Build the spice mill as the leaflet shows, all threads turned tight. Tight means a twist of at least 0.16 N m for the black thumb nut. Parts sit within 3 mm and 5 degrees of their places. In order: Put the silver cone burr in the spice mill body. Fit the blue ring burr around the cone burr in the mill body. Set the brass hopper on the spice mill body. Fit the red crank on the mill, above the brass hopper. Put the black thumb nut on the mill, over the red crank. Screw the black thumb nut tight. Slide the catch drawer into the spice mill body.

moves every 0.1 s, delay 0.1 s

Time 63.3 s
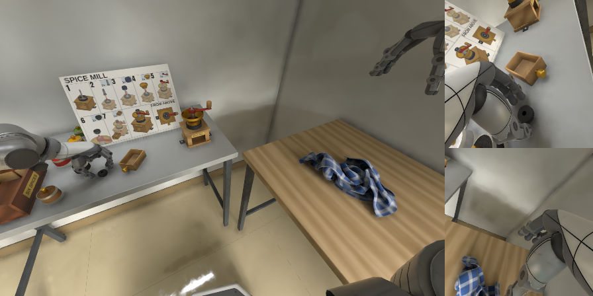C543 R606534346500600499482500598104t509490633i525612635m507613635r489613631e647516251 L390617346500600500445500416042t514478634i526420636m506420635r489457571e351528251

L500505499
hold
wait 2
Lt501495500i500506500m500503500
Lt501492500i500509500m500507500
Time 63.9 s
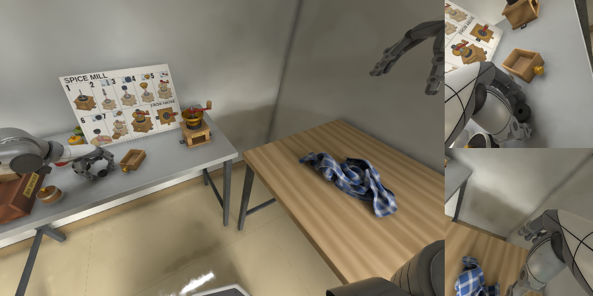C543 R606534346500600500482500598104t509490633i525612635m507613635r489613631e647516251 L390618346500600500445500416041t514478634i526421636m506420635r489457571e351529251

Lt502489500i500511499m500510500
Lt501495500m500511500
Lt500500499i499503500m500505500
Lt501493498i499504499m500502499
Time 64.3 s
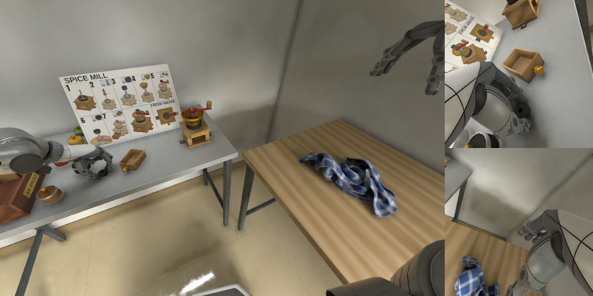C543 R606534346500600500482500598104t509490633i525612635m507613635r489613631e647516251 L390618346500600500445500416024t515472635i526431636m506431636r489457571e351529251

Lt502477493i498510497m500507496r500499498
Lt503468489i498514495m500512494r500500497
Lt503471490i498515495r500500497
Lt503472490r500500497
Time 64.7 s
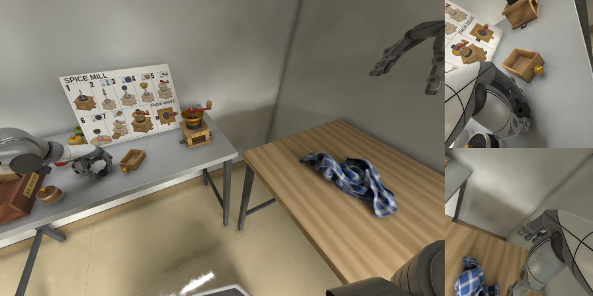C543 R606534346500600499482500598104t509490633i525612635m507613635r489613631e647516251 L390618346500600500445500416021t516468634i526431636m507431635r489457568e351529251

Lt503472490r500500497
Lt503472490i497515495r500500497
Lt503472490r500499497
L500496499t503472490r500499497
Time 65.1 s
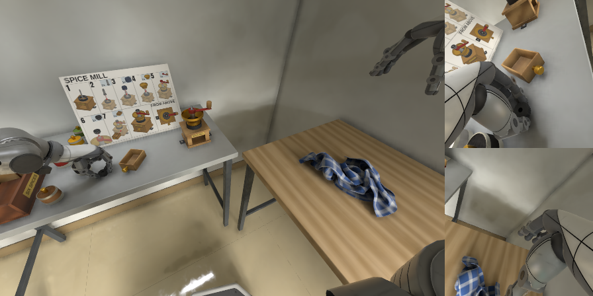C543 R606534346500600499482500598104t509490633i525612635m507613635r489613631e647516251 L390618346500600500445500416021t516468634i527431636m507431635r489456565e351529251

L500492499t503472490r500499497
L502485500t503472490
L505477502500501500500t503472490r500499498
L510471506t503472490
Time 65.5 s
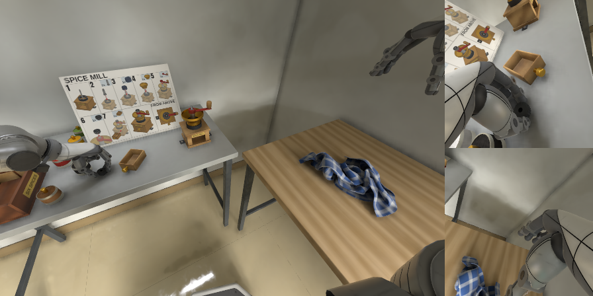C543 R606534346500600499482500598104t509490633i525612635m507613635r489613631e647516251 L391614347500600500445500416021t516468634i527431636m507431635r489455561e351527250

L517468511500502500500t503470488i497516494m499513494r500498499
L525469517500503500500t504467486i496518493m499515493
L533473522500503500500t504463484i496520493m499517493e511490528
L539477526500503500500t504462483i496521492m500518492e514490534
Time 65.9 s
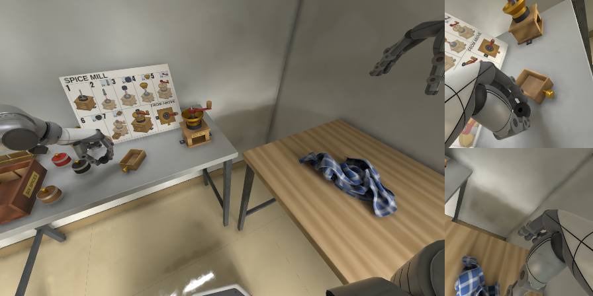C543 R606534346500600500482500598104t509490633i525612635m507613635r489613631e647516251 L401600354500600500442500419020t516467634i526431636m506431635r489453560e354523256

L543479527500503500500t504462483e517492538
L544481528500503500500t504463483e519494539
L544481529501503500500t504464484m498517492e521494539
L543481529501503500500t504465485i497520493m498516493e523495538
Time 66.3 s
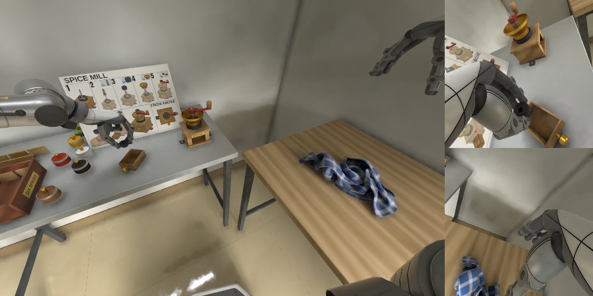C543 R606534346500600500482500598104t509490633i525612635m507613635r489613631e647516250 L420593366499600500438499421020t516467634i526431636m507431635r489453560e362520272

L543480528t503466486i497519493e526495538
L543481528500502500500t503467486e528495537
L544480528501503499500t503468487m500515493e531495537
L544481528501503500500t503469487i496518493e533496535
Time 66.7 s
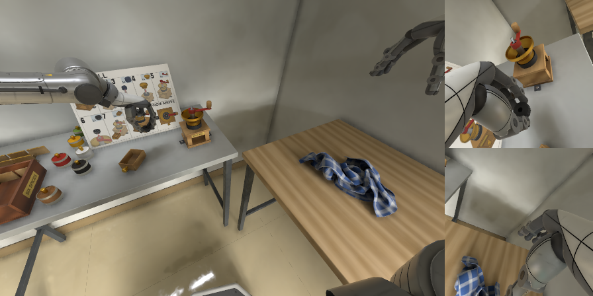C543 R606535346500600500482500598104t509490633i525612635m507613635r489613631e647516250 L436586377499600499436499423020t516467634i527431636m506431635r489453560e374517288

L543481528501503500500t503469487e535497534
L543481528501503500500t503469488m500514494e537499533
L542481528501503500500t503467487m500515494e539500531
L539484526501503500500t503467486i496519493e539502528
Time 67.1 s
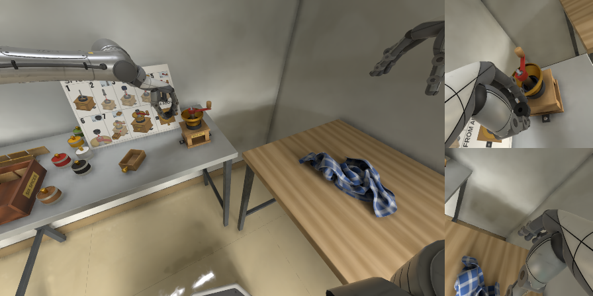C543 R606535346500600499482500598104t509490633i525612635m507613635r489613631e647516250 L457577391499600500432499427020t516467634i527431635m506431635r489453560e389516301

L534488522501502499500t503467486e535503524
L527493517t503467486
L519496512501501500500t503468487
L511499507t503468487i496518493
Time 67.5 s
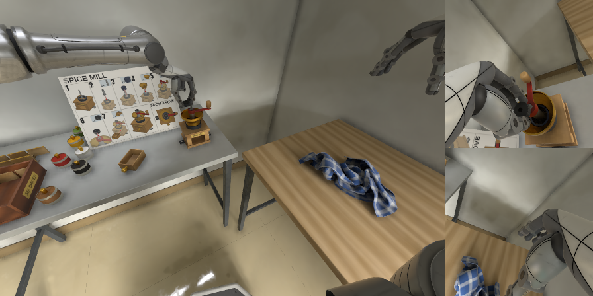C543 R606535346500600499482500598104t509490633i525612635m507613635r489613631e646516250 L468574398500600500430500428020t516468634i527431635m507431635r489453560e401517309

L504501503t503468487
L500502500t503468487
Lt503468487i497519493
Lt503467486
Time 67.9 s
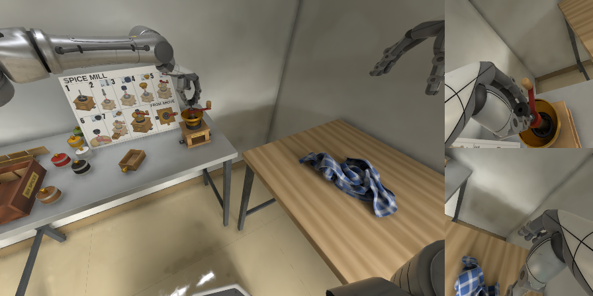C543 R606534346500600499482500598104t509490633i525612635m507613635r489613631e647516250 L471575400500600500430500429020t516468634i526431635m507431635r489453560e403518310

Lt503467486m499515493
Lt503467487
Lt503468487
Lt503468487
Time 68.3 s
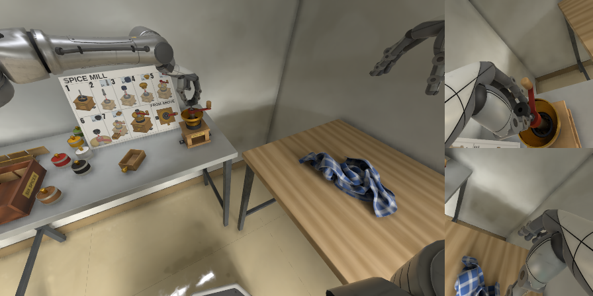C543 R606534346500600499482500598104t509490633i525612635m507613635r489613631e647516250 L471575400500600500430500429020t516467634i527431635m506431635r489453560e403518310

L499499498t503468487
Lt503467486
L499499498t503467486
Lt503467486i496519493
Lt503467486
Lt502467486
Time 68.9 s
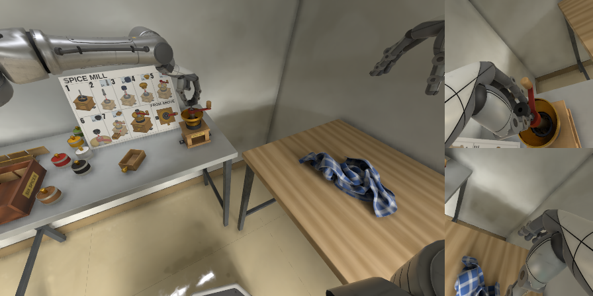C543 R606534346500600499482500598104t509490633i525612635m507613635r489613631e647516250 L470575400500600500430500429020t516467634i526431635m506431635r489453560e403518310

L499499498t502466486
L498499498500500499500t502466486i497520493
L498500498t502466486
L498501498500500499500t502466486m500515493
L498503498t502467486
